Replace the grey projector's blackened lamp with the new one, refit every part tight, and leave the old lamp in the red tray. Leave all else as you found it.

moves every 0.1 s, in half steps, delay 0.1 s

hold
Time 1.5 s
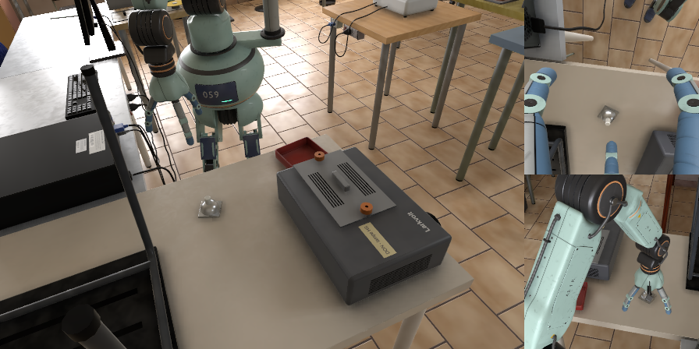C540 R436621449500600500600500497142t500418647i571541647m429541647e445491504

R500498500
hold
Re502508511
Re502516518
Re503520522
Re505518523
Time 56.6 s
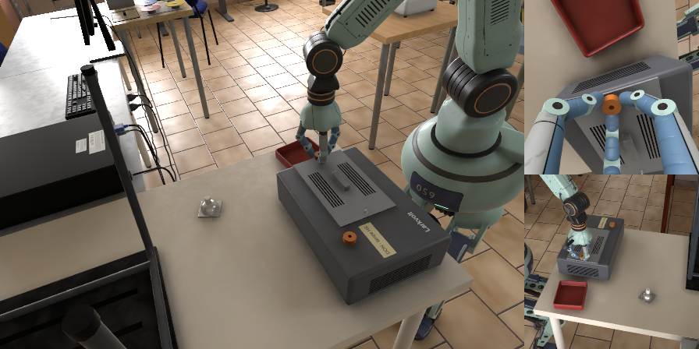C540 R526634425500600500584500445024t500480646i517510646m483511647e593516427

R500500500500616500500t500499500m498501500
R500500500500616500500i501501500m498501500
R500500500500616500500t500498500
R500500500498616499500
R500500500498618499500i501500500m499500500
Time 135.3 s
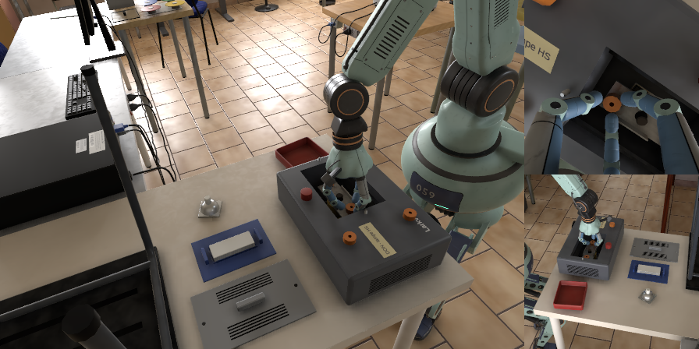C540 R539645390506598481472520594028t500478646i519512646m481511646e590518421

R504506501500612500500
R503506499500600500500t500505500i497498501m503498501
R503506497500578500500
R503504499500554500500t500505500i496498500
R500502500500528500500t500505500i495497500m505497500
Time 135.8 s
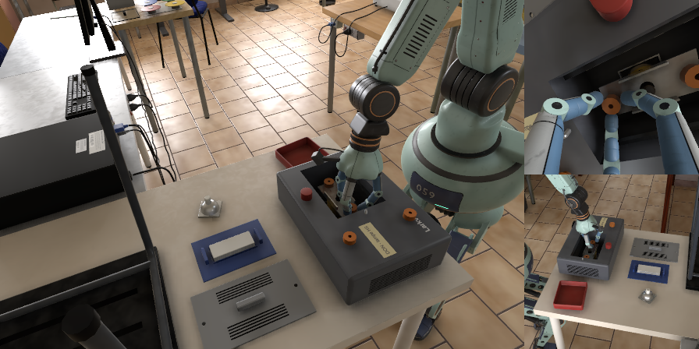C540 R539646390487598484560520577024t500480647i518511647m482510647e596516423

R500502500500506500500t500500499i495497500m505497500
R500500500500492500500t500502499i498499499m502499499
R500500500500476500500t500506497i493496496m507496496
R497502501500448500500t500511496i488493493m512494493
R497502501501420498500t500509496i490494494m510494494
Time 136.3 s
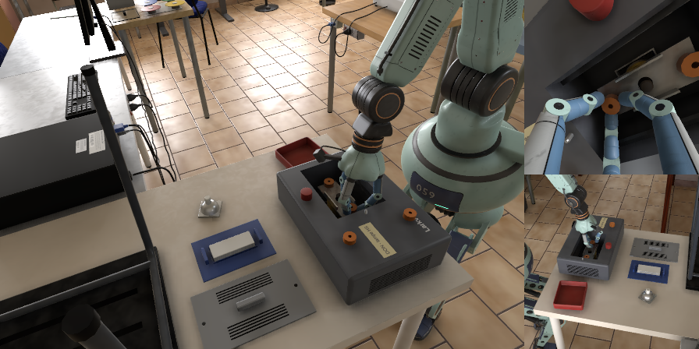C540 R539646390486598485563521575021t500481647i516510647m484509647e596516423

R496500501501400498500i491494495m510495495
R496500501500388500500t500510496i489493494m511494494
R496500499500384500500t500511495i488492493m513493493
R496500499500382500500i488491493m514493492
R496500499500382500500
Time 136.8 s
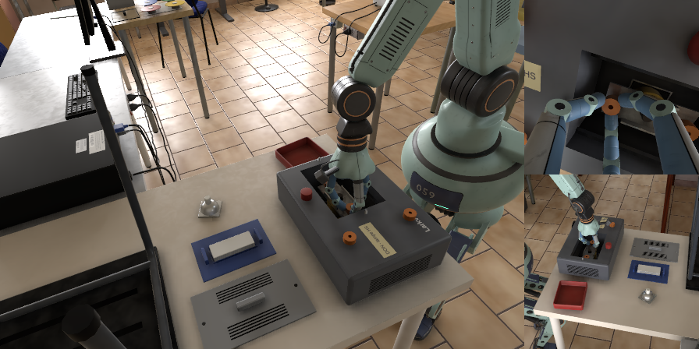C540 R539646390505598481477520595019t500482646i515509646m485508646e589518421

R497500497500386500500
R497500497498392499500
R499500497498404499500
R499500497500426500500
R499500497500450500500i488491494m512493494
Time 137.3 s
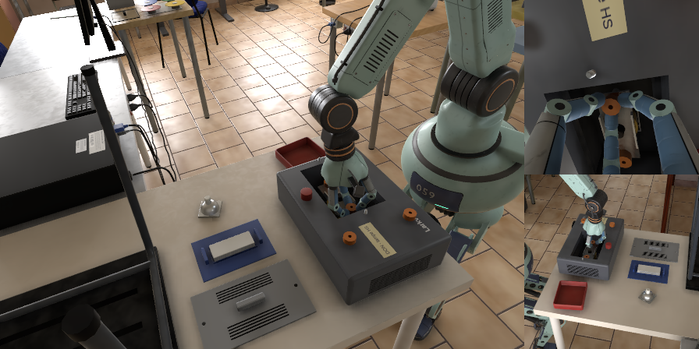C540 R538646390520598494406521528019t500482646i515509646m485508646e582522417

R501500498500474500500t500508497i492494496m509495496
hold
R500500500
Ri492493495
R500500500500502500500t500505498i495495497m506496497
R500500500500508500500t500501499i499499499m502499499
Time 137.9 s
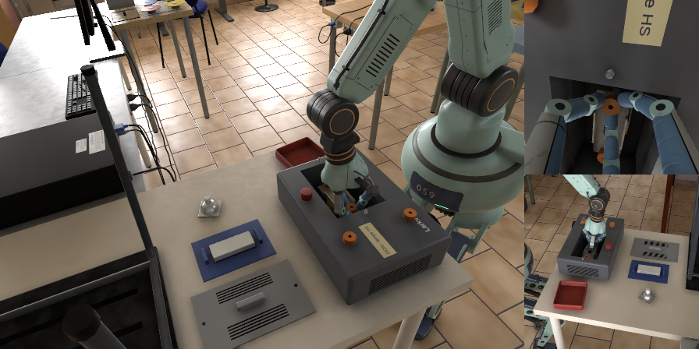C540 R538646389521598499402521506019t500482647i515509646m485508646e581523416

R500500500500520500500t500498500i501501500m499501500
R500498500500546500500t500496500i503502500m497502500
R501496503500572500500i503502500m496502500
R503494503500594500500
R501492503500608500500
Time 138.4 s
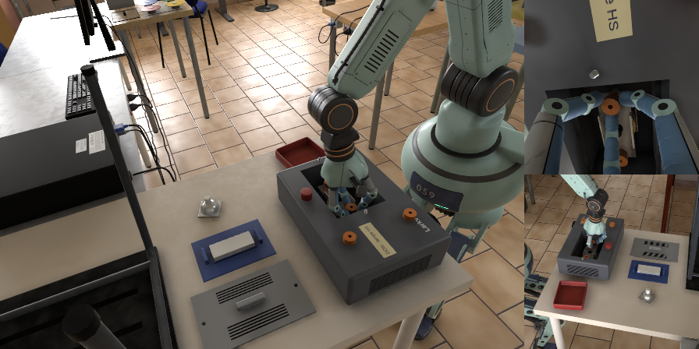C540 R538646390519598493410521538026t500478647i518510646m482511647e582522417

R503494503500616500500
R503496503499616502500
R504498501499616502500i501500500
R504502501500614500500
R504506499500608500500
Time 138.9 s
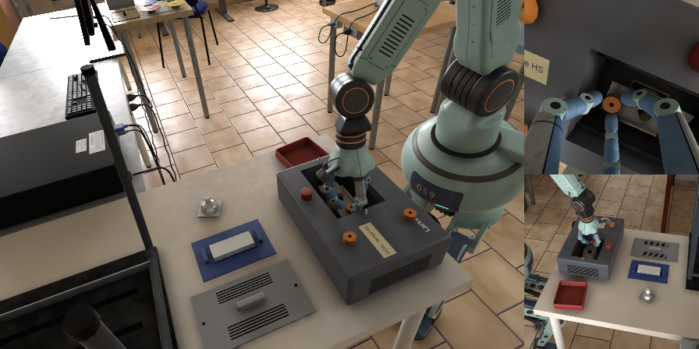C540 R539645390502598480491520598029t500478647i519511647m480511647e591517422

R504506499500598500500t500505500i496498500m505497500
R504506499500580500500
R501506498500560500500t500505500
R501504498500532500500t500500499i496498500m505497500
Rt500502499i499500499m502499499
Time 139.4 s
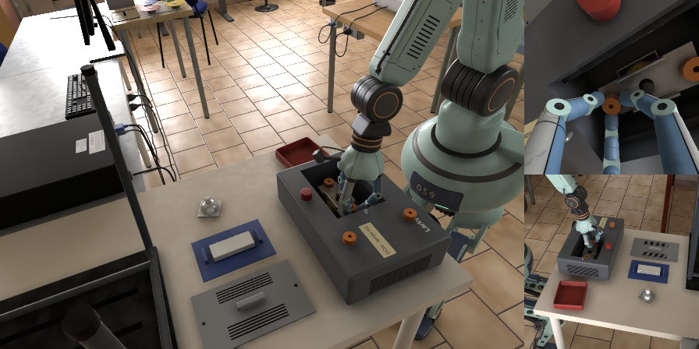C540 R539646390486598485566520573022t500481647i517510647m484509647e596516422

R500500500500494500500t500506498i494497497m507496497
R499500502500482500500t500511496i489494494m511493493
R497500501500454500500t500512495i486492493m514492492
R497500501500424500500m515492492
R497500501500404500500
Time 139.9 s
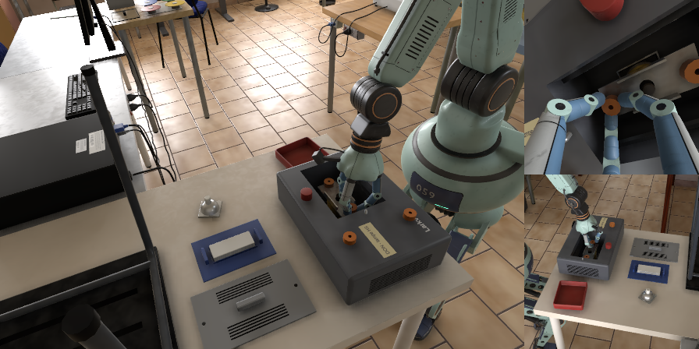C540 R539646390488598484555520581019t500482647i515509646m484508647e595516422

R496500501500390500500
R496500501500384500500
R496500499500384500500
R496500499500384500500
R497500497500384500500
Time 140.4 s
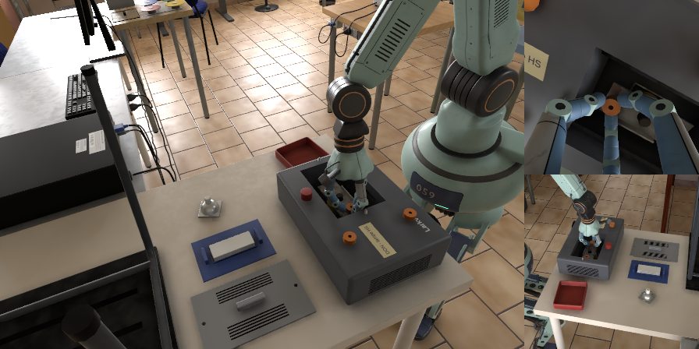C540 R539646390508598482461520590019t500482647i515508646m485508647e587519420

R497500497500390500500
R497500497500400500500
R499500497500420500500
R499500497500446500500t500508496i491495495m511495494
Rt500503499i497498499m504498499
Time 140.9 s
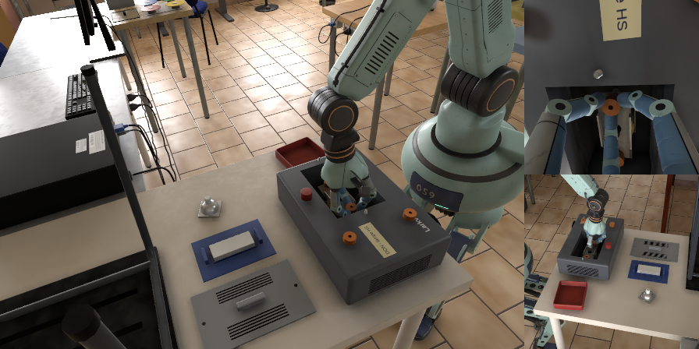C540 R538646389520598497404521519019t500482647i515508646m484508647e582522416

R500500500500506500500t500499500i501501500m499501500
R499498502500540500500t500497500i503502500m497502500
R499496502500568500500t500496500i504502500m497502500
R501494503500590500500
R503492503499608502500i501501500
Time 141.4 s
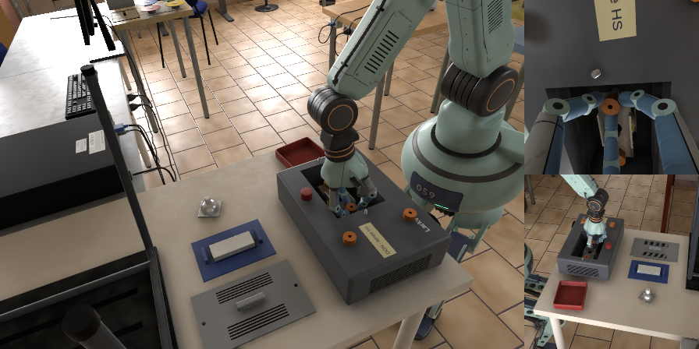C540 R538646389520598494409521535025t500479647i517510646m482510647e582522417

R503494503499614502500
R503496503500614500500i500501500m499501500
R503498503500616500500i501501501
R504502501500616500500
R504504499500608500500
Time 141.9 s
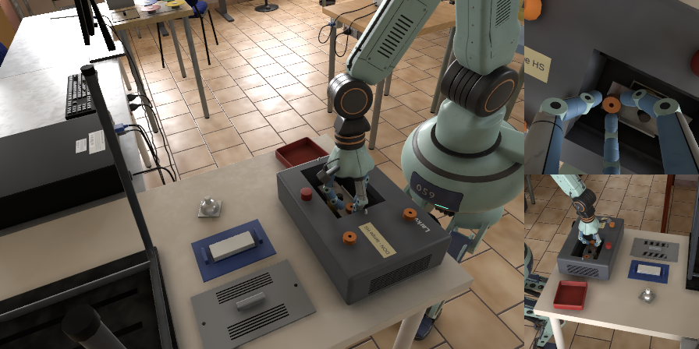C540 R539645390503598480487520597028t500477647i519511646m480511647e591517422

R504506499499602502500t500504500i497498500m504498500
R503506499499584502500t500506500i495497500m505497500
R503504499500562500500m505497500
R501504498500536500500i495497500m506497500
R500502500500514500500i499499499m502499499
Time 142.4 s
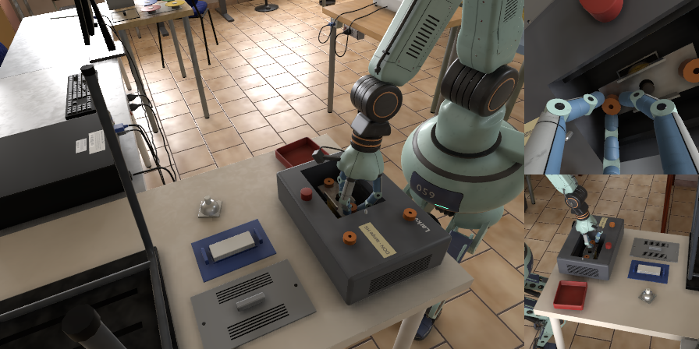C540 R539646390486598485565520573022t500481647i516509647m483509647e596516423

R500502500500498500500t500506497i493497496m507496496
R500502500500486500500t500510495i488494493m512493493
R499500502500458500500t500513494i485492492m515492492
R497500503500430500500
R497500501501408498500
